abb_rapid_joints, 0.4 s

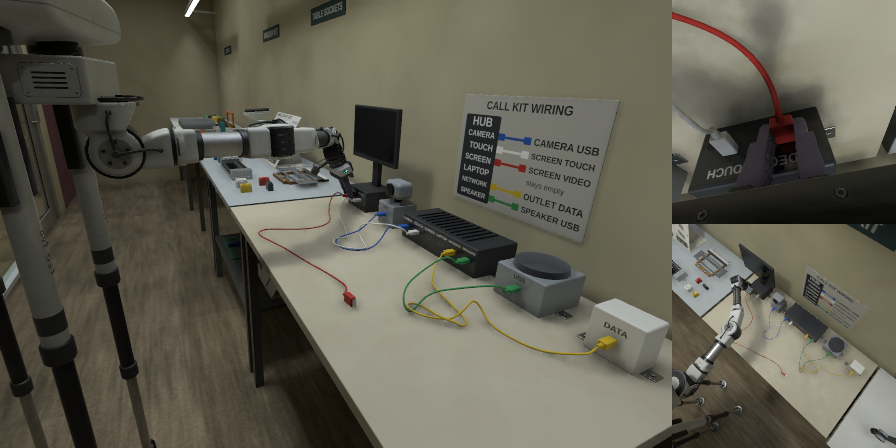R joints -12 90 -97 49 77 -71 55, 872 425 49, 38 7 -92, -17 99 1, 20. Torso joints 608. Base. Camera 489 -893 425, 23 91 -34, 97 -24 2
MoveAbsJ [-12.5,90.2,-97.4,48.8,76.7,-70.6,55.2], vmax, fine, tool0;
g_MoveTo 19.9;
Set_torso [608.4];
Set_base [0.0,0.0,0.0];

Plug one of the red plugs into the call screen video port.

MoveAbsJ [-13.9,89.6,-97.1,45.1,76.5,-69.4,53.1], vmax, fine, tool0;
g_MoveTo 0.0;
